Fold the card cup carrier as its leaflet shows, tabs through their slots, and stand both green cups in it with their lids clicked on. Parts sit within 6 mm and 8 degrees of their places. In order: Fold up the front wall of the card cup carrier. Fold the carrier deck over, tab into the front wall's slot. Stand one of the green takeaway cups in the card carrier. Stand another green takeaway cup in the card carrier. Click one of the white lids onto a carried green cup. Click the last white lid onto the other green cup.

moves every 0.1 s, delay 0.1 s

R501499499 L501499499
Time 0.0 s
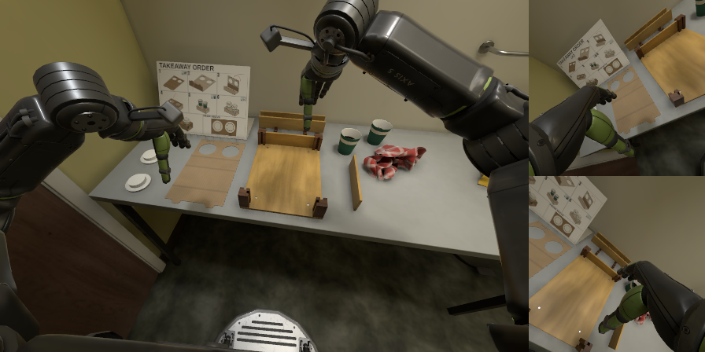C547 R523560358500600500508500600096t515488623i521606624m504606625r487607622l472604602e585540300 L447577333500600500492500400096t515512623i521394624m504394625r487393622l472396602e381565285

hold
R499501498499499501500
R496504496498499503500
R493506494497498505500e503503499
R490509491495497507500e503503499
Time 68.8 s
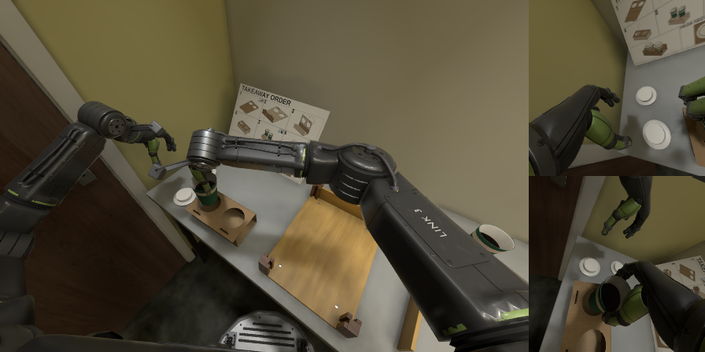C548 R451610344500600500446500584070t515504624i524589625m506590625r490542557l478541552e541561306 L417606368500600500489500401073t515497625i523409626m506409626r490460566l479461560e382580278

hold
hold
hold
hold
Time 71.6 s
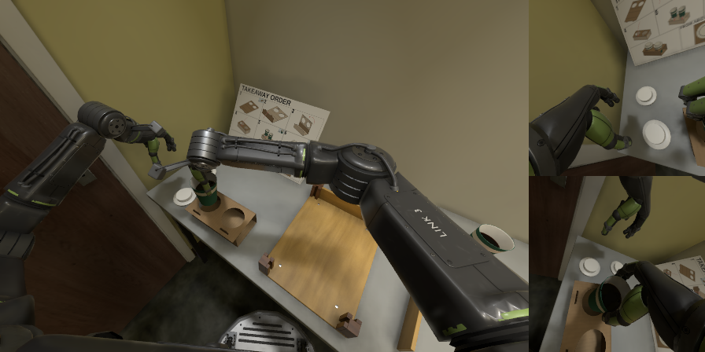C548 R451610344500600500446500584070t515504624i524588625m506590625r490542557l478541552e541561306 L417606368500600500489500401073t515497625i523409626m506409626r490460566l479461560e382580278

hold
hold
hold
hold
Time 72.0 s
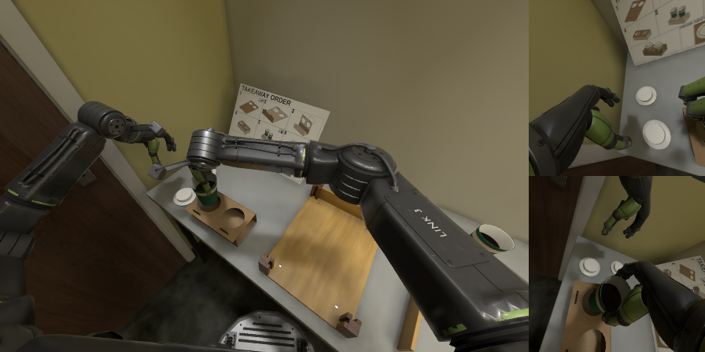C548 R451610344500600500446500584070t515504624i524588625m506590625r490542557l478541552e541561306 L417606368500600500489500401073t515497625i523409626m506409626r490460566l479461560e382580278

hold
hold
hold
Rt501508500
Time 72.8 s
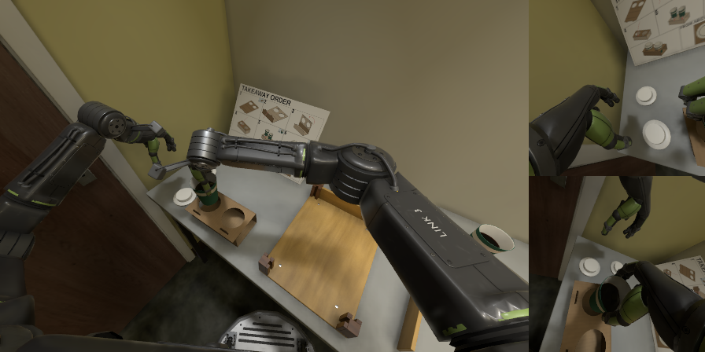C548 R451610344500600500446500584070t516504624i524588625m506590625r490542557l478541552e541561306 L417606368500600500489500401073t515497625i523409626m506409626r490460566l479461560e382580278

hold
hold
hold
hold
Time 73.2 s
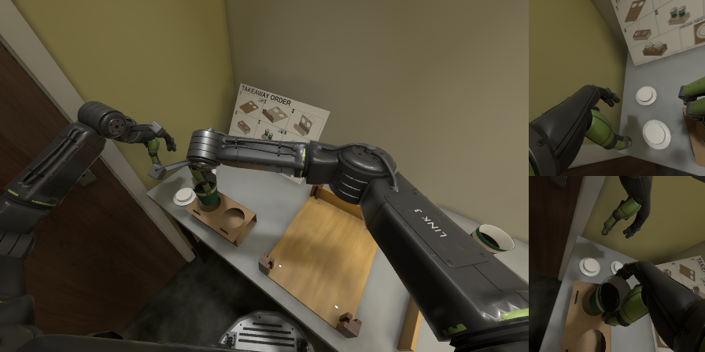C548 R451610344500600500446500584070t516504624i524588625m506590625r490542557l478541552e541561306 L417606368500600500489500401073t515497625i523409626m506409626r490460566l479461560e382580278

hold
hold
hold
hold
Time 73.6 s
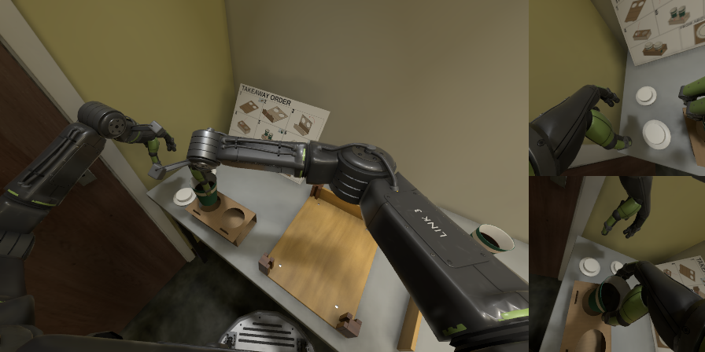C548 R451610344500600500446500584070t516504624i524588625m506590625r490542557l478541552e541561306 L417606368500600500489500401073t515497625i523409626m506409626r490460566l479461560e382580278

hold
R500510498
R498522497
R499528498
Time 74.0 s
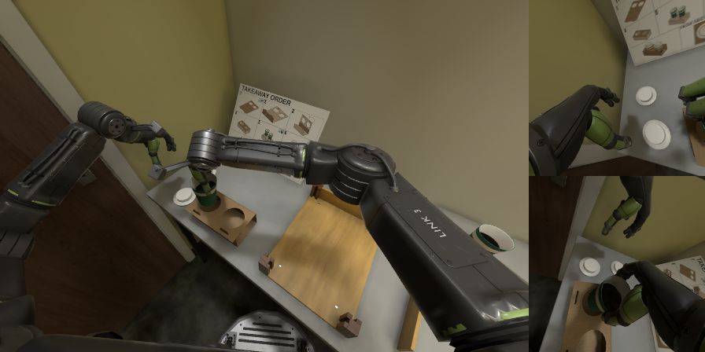C548 R450615343500600500446500584070t516504624i524588625m506590625r490542557l478541552e540564306 L417606368500600500489500401073t515497625i523409626m506409626r490460566l479461560e382580278

R500528498
R501526498
R501522499
R501517499e496516495
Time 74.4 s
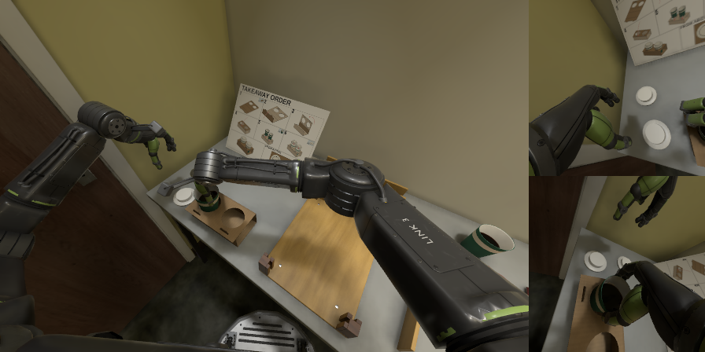C548 R450626343500600500446500584070t516504624i524588625m506590625r490542557l478541552e539571304 L417606368500600500489500401073t515497625i523409626m506409626r490460566l479461560e382580278

R501512498t499505500e496514496
Rt500502500i500499500m500499500e497507498
Rt500499500i500501500m500501500
Rt500497500i500504500m500504500
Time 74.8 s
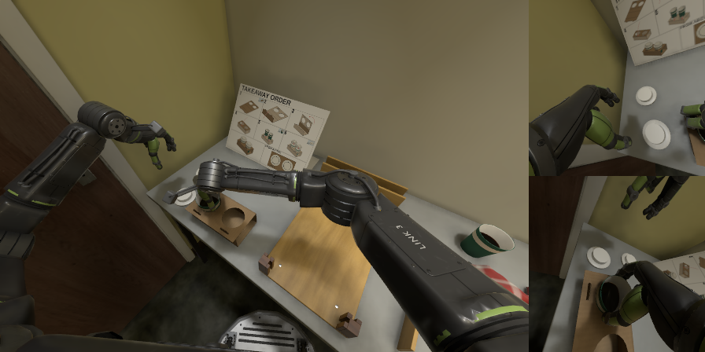C547 R450630343500600500446500584071t516503624i524589625m506590625r490542557l478541552e539575303 L417606368500600500489500401073t515497625i523409626m506409626r490460566l479461560e382580278

R501500500t500495500i500505500m500506500
Rt500486499i500515499m500514500r500499504l500500502
Rt500489500i500512500m500511500l500500503
R501498498l500499504
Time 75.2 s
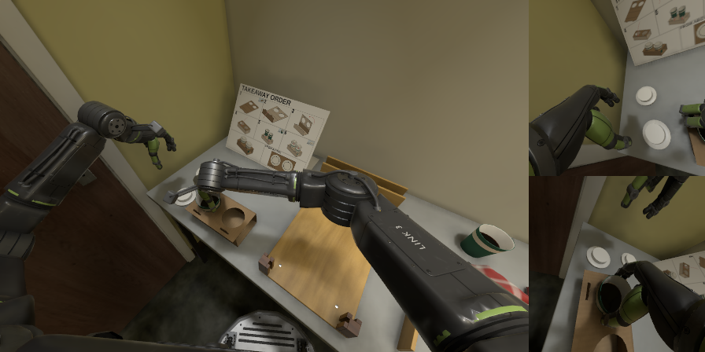C548 R450631343500600500446500584093t516493624i524601625m506601626r490542559l478541553e539575303 L417606368500600500489500401073t515497625i523409626m506409626r490460566l479461560e382580278

Rr500500502l501498505
Rr500500502l501498503
Rt499499500r500500502l501499503
Rr500500502
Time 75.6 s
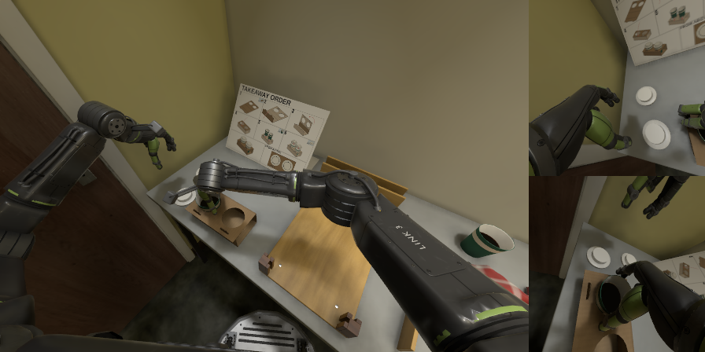C548 R450631343500600500446500584096t516490624i524604625m506604625r490541563l479539558e539575303 L417606368500600500489500401073t515497625i523409626m506409626r490460566l479461560e382580278

Rr500500502
hold
R501496499r500499501
R501487499r500499501
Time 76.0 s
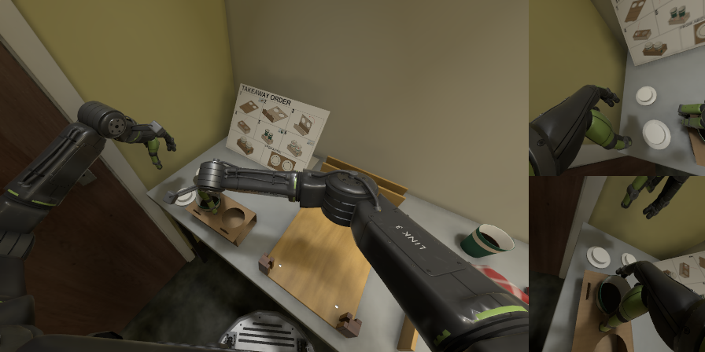C548 R450630343500600500446500584096t515489623i524604625m506604625r490541565l479539559e539575303 L417606368500600500489500401073t515497625i523409626m506409626r490460566l479461560e382580278

R501476499
R503464498500501500500r500500501
R507458497
R520466496500503500500
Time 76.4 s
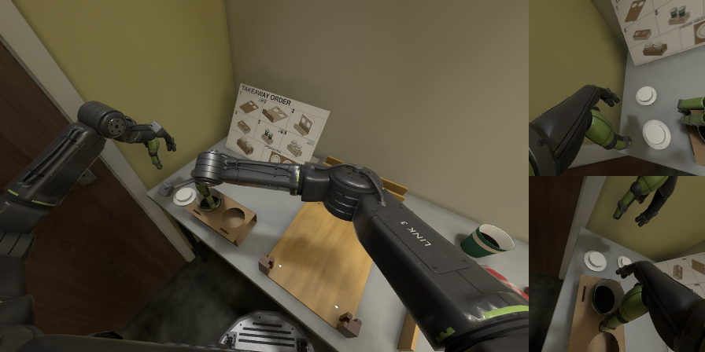C548 R451619343499600500447500585096t515489623i524604625m506604625r490540566l479539559e541568305 L417606368500600500489500401073t515497625i523409626m506409626r490460566l479461560e382580278

R534479494500506500500t500501500
R545491492500507500500e539497503
R551496491500508500500e542497501
R553499490499509499500
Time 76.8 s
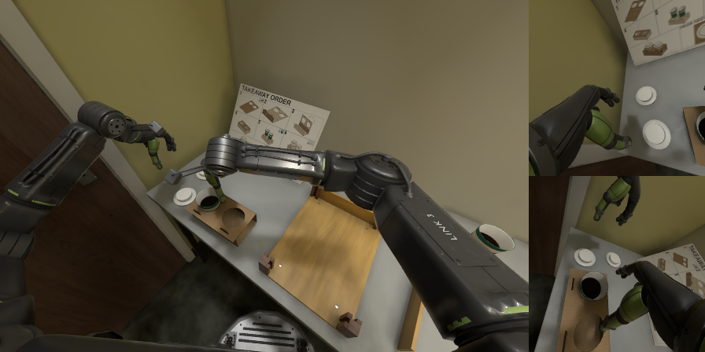C548 R467611341499600501454499589096t515490624i524604625m506604625r490540566l479539559e558566307 L417606368500600500489500401073t515497625i523409626m506409626r490460566l479461560e382580278

R553500490499508499500m500499500
R553500490500508500500
R553500490500509500500
R553500491499509500500e542498486
